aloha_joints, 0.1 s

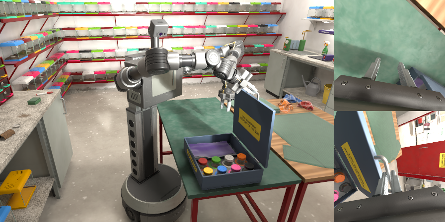R joints 119 12 -107 80 -29 8 30, 676 79 428, 47 68 -57, 33 46 82, 10. L joints 119 46 -122 132 -69 7 -113, 407 307 177, 1 0 -100, 97 -25 1, 46. Torso joints 712. Base. Camera 1116 -956 799, -64 64 -42, 71 71 0
[2.073, 0.809, -2.124, 2.309, -1.211, 0.131, -1.965, 0.42, 2.071, 0.201, -1.871, 1.403, -0.514, 0.148, 0.530, 0.09, 0.712, 0.000, 0.000, 0.000]

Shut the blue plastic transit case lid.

[2.074, 0.808, -2.124, 2.310, -1.212, 0.131, -1.964, 0.42, 2.085, 0.286, -1.864, 1.533, -0.526, 0.106, 0.534, 0.06, 0.712, 0.000, 0.000, 0.000]
